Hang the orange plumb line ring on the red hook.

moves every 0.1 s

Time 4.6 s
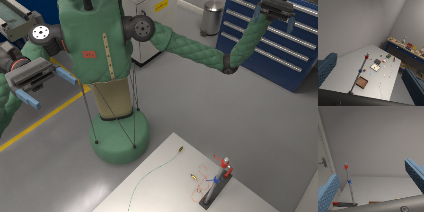C552 R430616352582507444445484418110e311713375 L595620432467507406407483531110e595735514

R498499501500500500460 L498498501
R502504501501500500460
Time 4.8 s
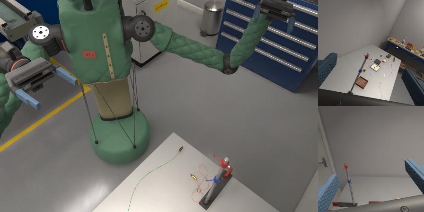C552 R430617352582507444445484418110e311713375 L594620432467507406407483531110e595735514

R509513501502501501460
R519525500503502503460
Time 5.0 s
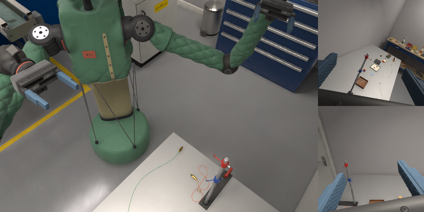C552 R433621352582509443445485418076e312714375 L594619432467507406407483531110e595735514

R527535499505503504460
R531542499506503505463
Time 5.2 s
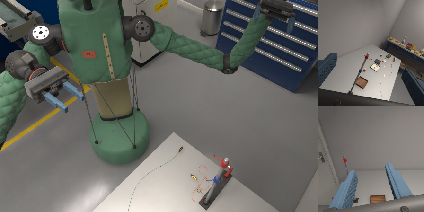C552 R440629351580515442443486419037e316717375 L595620432467507406407483531110e595735514

R532544499506503505500
R531543500506503505500
